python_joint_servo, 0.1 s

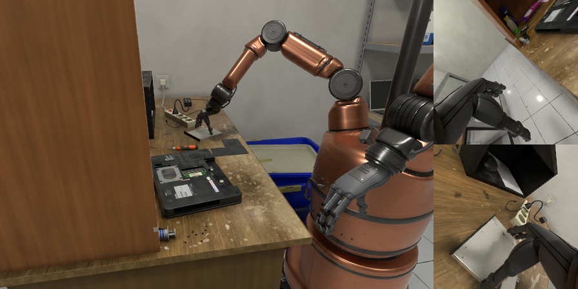R joints 42 40 11 97 77 -39 -61, 463 -527 28, 3 -1 -100, 32 -95 2, 81, tips 11 -17 100, 17 94 102, 3 98 101, -10 97 98. L joints 6 12 -15 127 -25 0 -1, 438 302 146, -1 0 -100, -100 0 1, 81, tips 13 10 103, 18 -89 104, 3 -89 105, -11 -90 102. Torso joints 35. Camera 803 627 483, -30 -86 -40, -94 33 0
right.servo_j([0.737, 0.701, 0.193, 1.698, 1.347, -0.688, -1.065])
right.gripper.move(0.081)
right.move_thumb(0.011, -0.017, 0.100)
right.move_index(0.017, 0.094, 0.102)
right.move_middle(0.003, 0.098, 0.101)
right.move_ring(-0.010, 0.097, 0.098)
left.servo_j([0.111, 0.212, -0.264, 2.221, -0.444, 0.000, -0.021])
left.gripper.move(0.081)
left.move_thumb(0.013, 0.010, 0.103)
left.move_index(0.018, -0.089, 0.104)
left.move_middle(0.003, -0.089, 0.105)
left.move_ring(-0.011, -0.090, 0.102)
torso.move(0.035)

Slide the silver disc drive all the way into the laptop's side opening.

right.servo_j([0.738, 0.717, 0.188, 1.697, 1.326, -0.686, -1.043])
right.move_thumb(0.011, -0.020, 0.098)
right.move_index(0.018, 0.099, 0.099)
right.move_middle(0.003, 0.100, 0.099)
right.move_ring(-0.010, 0.100, 0.096)
